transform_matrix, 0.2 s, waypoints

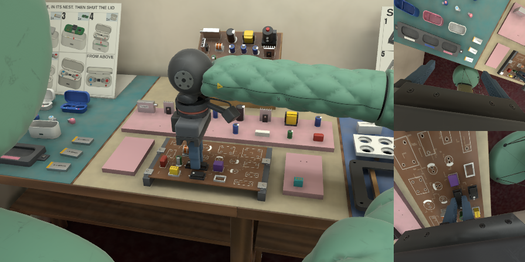R 618 -110 864, 0 -1 -100, -99 13 0, 13. L 680 293 1086, 0 0 -100, 0 -100 0, 110. Camera -57 -213 1350, 85 12 -52, 12 -99 -4
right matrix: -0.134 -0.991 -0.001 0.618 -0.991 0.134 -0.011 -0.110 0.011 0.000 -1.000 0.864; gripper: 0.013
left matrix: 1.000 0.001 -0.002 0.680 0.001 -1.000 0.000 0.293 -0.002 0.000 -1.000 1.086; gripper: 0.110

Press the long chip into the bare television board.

right matrix: -0.133 -0.991 0.002 0.618 -0.991 0.133 -0.011 -0.110 0.011 -0.003 -1.000 0.868; gripper: 0.000
left matrix: 1.000 0.001 -0.001 0.679 0.001 -1.000 0.001 0.293 -0.001 -0.001 -1.000 1.086
